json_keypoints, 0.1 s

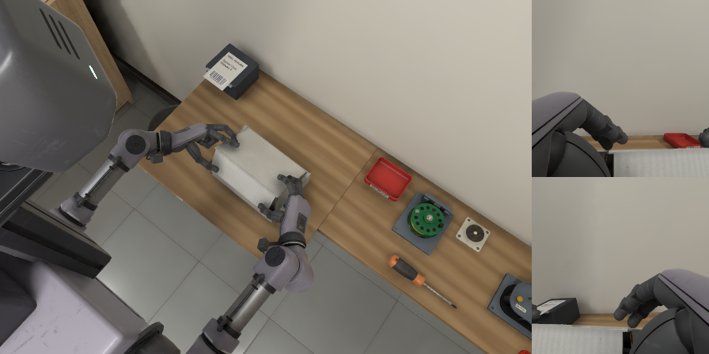R 454 -65 130, 22 78 -58, 95 -3 32, 71, tips 16 4 125, 24 88 126, 5 92 126, -11 41 61, -27 39 55. L 457 101 131, 18 -79 -58, -95 2 -32, 69, tips 16 -7 125, 24 -89 129, 5 -93 125, -11 -41 61, -27 -39 55. Base. Camera 163 -250 1132, 29 21 -93, 61 -79 1
{"right": {"points": [427.7, -158.8, 199.7, 410.7, -63.7, 115.3, 497.0, -66.0, 144.4], "thumb": [16.4, 4.2, 125.4], "index": [24.3, 88.3, 125.9], "middle": [5.0, 92.2, 125.6], "ring": [-11.5, 41.0, 61.1], "little": [-27.3, 38.5, 55.1]}, "left": {"points": [434.9, 195.8, 200.4, 414.8, 101.4, 116.4, 499.0, 100.0, 144.8], "thumb": [16.2, -7.4, 125.1], "index": [24.2, -89.0, 128.5], "middle": [5.0, -93.5, 125.2], "ring": [-11.5, -40.7, 60.6], "little": [-27.4, -38.8, 55.1]}, "base": [0.0, 0.0, 0.000]}

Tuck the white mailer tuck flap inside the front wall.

{"right": {"points": [430.0, -157.8, 199.9, 420.5, -62.9, 117.9, 492.0, -65.1, 141.7], "thumb": [15.4, 7.6, 125.5], "index": [24.4, 88.0, 125.9], "middle": [5.0, 90.8, 125.6], "ring": [-11.5, 41.0, 61.2], "little": [-27.3, 38.4, 55.0]}, "left": {"points": [439.6, 196.0, 199.9, 419.5, 101.7, 116.3, 502.2, 99.9, 143.9], "thumb": [15.2, -8.7, 125.1], "index": [24.4, -93.7, 126.2], "middle": [5.0, -92.5, 125.2], "ring": [-11.4, -41.3, 61.1], "little": [-27.1, -38.9, 55.0]}, "base": [-0.1, -0.1, 0.000]}
